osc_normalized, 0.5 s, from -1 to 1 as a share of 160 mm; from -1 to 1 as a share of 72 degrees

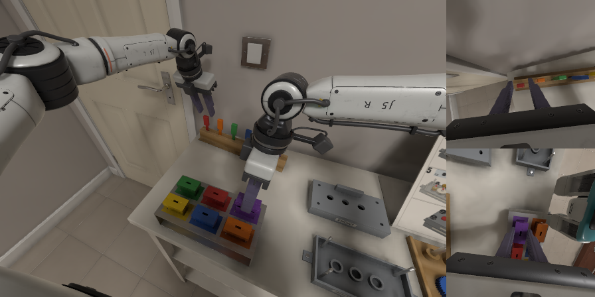R 386 29 116, -14 9 -99, -98 11 15, 31. L 701 254 137, 33 -8 -94, -22 -98 0, 41. Base. Camera 149 23 502, 70 21 -69, 28 -96 0

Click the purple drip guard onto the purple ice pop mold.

[-0.023, 0.030, -0.061, -0.024, -0.042, 0.000, 0.65, -0.002, 0.011, -0.215, 0.000, 0.000, 0.000, 0.36, 0.000, 0.000, 0.000]
